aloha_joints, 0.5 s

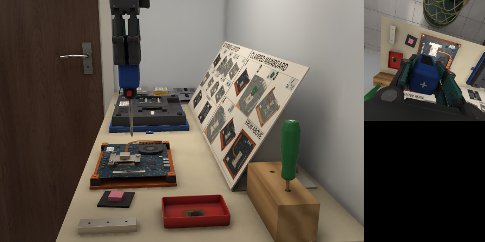R joints 152 16 59 100 -33 -80 45, 580 72 287, 1 0 -100, -28 96 0, 42. Torso joints 425. Base. Camera 874 -703 365, -22 94 -26, 97 22 0
[2.644, 0.285, 1.038, 1.740, -0.583, -1.393, 0.783, 0.37, 0.425, 0.000, 0.000, 0.000]

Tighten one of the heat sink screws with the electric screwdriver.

[2.672, 0.295, 1.052, 1.882, -0.569, -1.308, 0.856, 0.32, 0.426, 0.000, 0.000, 0.000]
